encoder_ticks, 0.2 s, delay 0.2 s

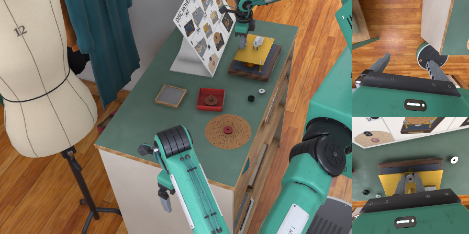R joints 105 53 -109 100 -82 82 -151, 593 -308 87, -1 0 -100, 29 -96 0, 23. L joints -51 84 79 125 104 -115 33, 348 488 224, 0 0 -100, 0 -100 0, 110. Torso joints 609. Base. Camera -75 965 1209, 44 -52 -73, -82 -57 -9
3245,2646,805,3189,1116,2977,327,23,1472,3002,2951,3472,3232,736,2418,110,609,0,0,2048

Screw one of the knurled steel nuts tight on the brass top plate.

3256,2643,788,3188,1123,2969,660,0,1472,3002,2951,3472,3232,736,2418,110,608,0,0,2048
